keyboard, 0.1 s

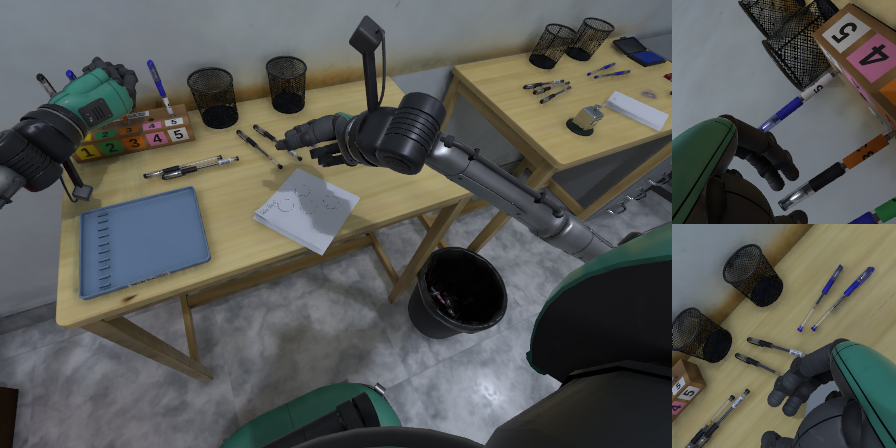R -47 325 369, -87 47 13, 35 42 84, 19, tips 15 30 124, 24 64 125, 6 64 126, -10 40 66, -21 39 59. L -383 329 509, -47 -1 88, -88 -1 -47, 24, tips 15 -27 125, 24 -66 125, 6 -66 125, -10 -40 62, -22 -40 55. Base. Head -24 46. Camera 1226, 6 83 56, 100 -8 0

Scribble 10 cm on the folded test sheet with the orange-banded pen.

R> x1 L> d2 r1 s5
